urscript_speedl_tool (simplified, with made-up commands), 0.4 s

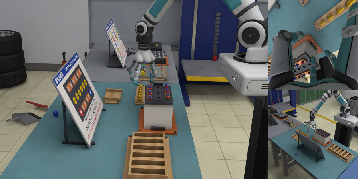R 53 527 1603, 1 100 0, 100 -1 -4, 82, tips 0 -55 147, 112 -37 129, 27 37 147, -27 37 147, -113 -37 129. Base. Camera 684, 0 34 94, 100 -1 0

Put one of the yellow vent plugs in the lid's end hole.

speedl(in_tool([0.035, -0.017, 0.052, 0.00, 0.00, 0.00]), a=5)
rq_move(178)
set_thumb([0.000, 0.034, -0.002])
set_index([0.000, 0.000, 0.000])
set_middle([-0.021, -0.029, -0.002])
set_ring([0.021, -0.029, -0.002])
set_little([0.000, 0.000, 0.000])
set_base([0.000, 0.000, 0.000])
